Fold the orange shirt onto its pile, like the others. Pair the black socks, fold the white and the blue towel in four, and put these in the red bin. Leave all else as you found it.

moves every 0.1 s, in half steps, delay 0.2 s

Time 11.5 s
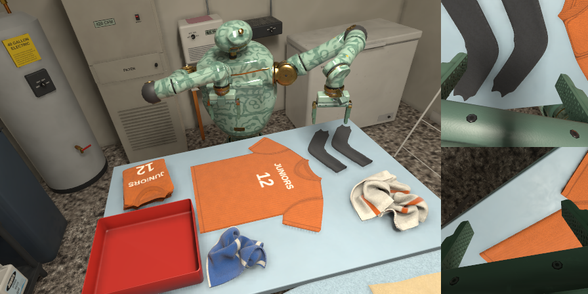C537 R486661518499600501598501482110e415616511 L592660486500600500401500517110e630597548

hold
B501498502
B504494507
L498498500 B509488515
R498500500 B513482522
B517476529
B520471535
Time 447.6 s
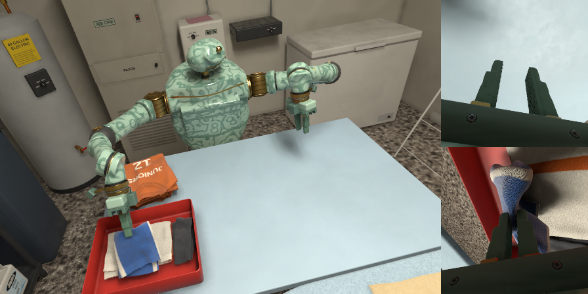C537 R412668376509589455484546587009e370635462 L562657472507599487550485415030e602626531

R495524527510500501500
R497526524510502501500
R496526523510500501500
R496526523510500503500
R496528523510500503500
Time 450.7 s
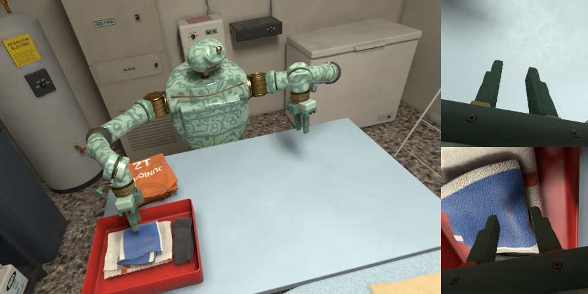C537 R409679393504597478482522596039e366635465 L562657472507599487550485415030e602626531

R497454512
R497450514498500498500
R500448516498500498500
R500446516496500498500
R500446516
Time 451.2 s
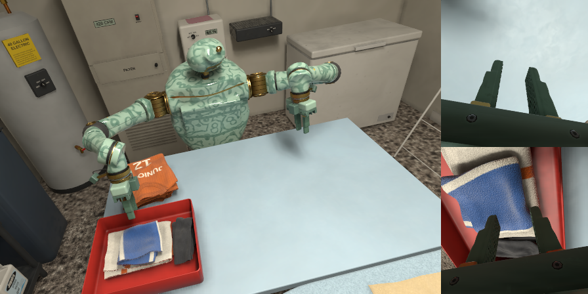C537 R409666397504597476483524595039e364630466 L562657472507599487550485415030e602626531

R500448516498500500500
R499454514498500500500
R499460512
R499468510498500498500
R501480506
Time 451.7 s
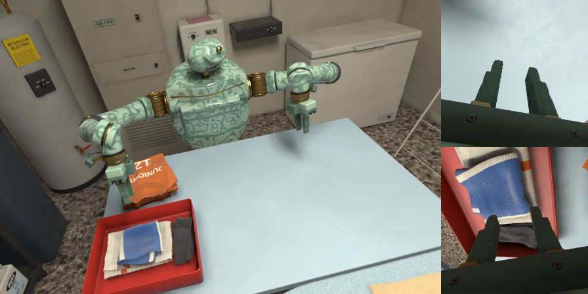C537 R408654400505596474483526595039e363624468 L562657472507599487550485415030e602626531

R500494502498500500500
hold
hold
R507488513
R519478524498500500503
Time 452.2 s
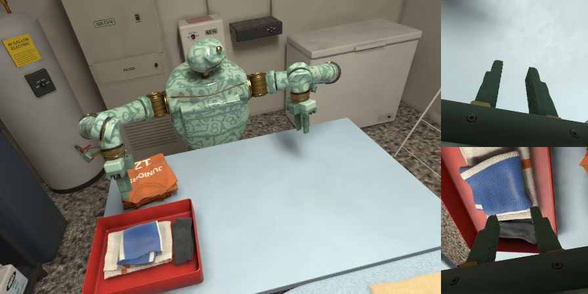C537 R409652401505596473483528594039e363623469 L562657472507599487550485415030e602626531

R527470531
R532466535498500498500
R536464540498500498500
R539460544496500498504
R541460544
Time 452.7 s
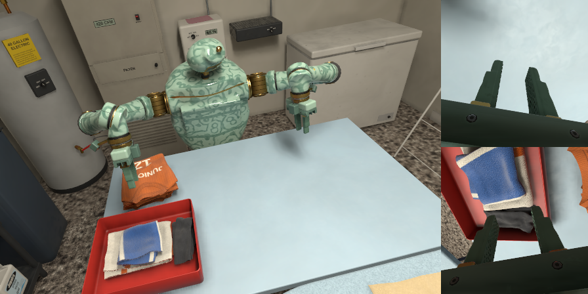C537 R416644408505595471483530594042e363620470 L562657472507599487550485415030e602626531

R539460544498500500500
R536462540498500500500
R534466537498500498504
R529472531498500498500
R523478526
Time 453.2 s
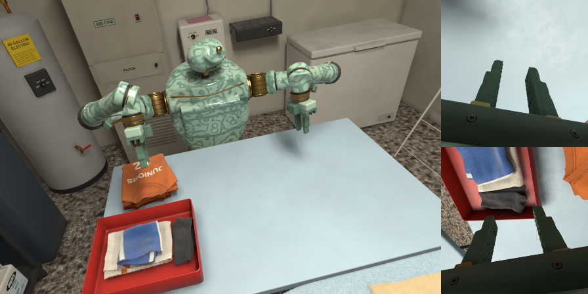C537 R425635419506594468484533593050e366614470 L562657472507599487550485415030e602626531

R512486515498500500500
R503494506
hold
hold
hold
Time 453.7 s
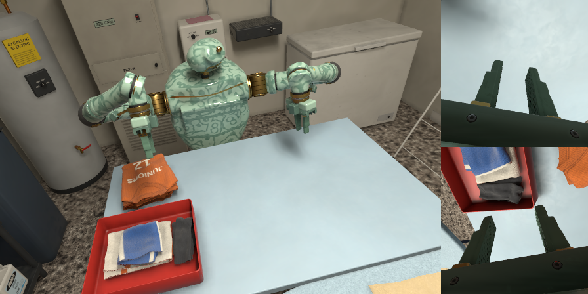C537 R428632422506594466483534593050e367612470 L562657472507599487550485415030e602626531

hold
hold
hold
hold
hold
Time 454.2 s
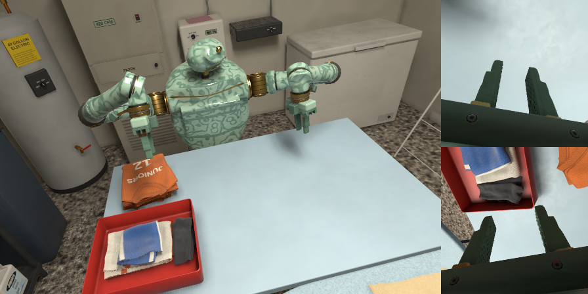C537 R428632422506594467483534593050e367612470 L562657472507599487550485415030e602626531

hold
hold
hold
hold
hold
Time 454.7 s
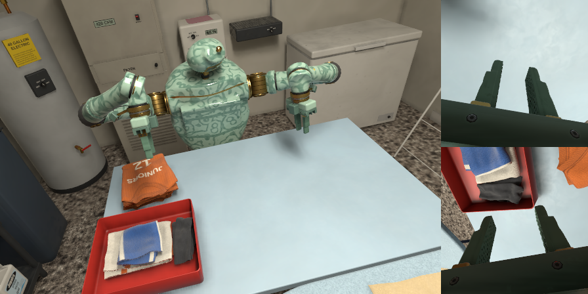C537 R428632422506594467483534593050e367612470 L562657472507599487550485415030e602626531

done
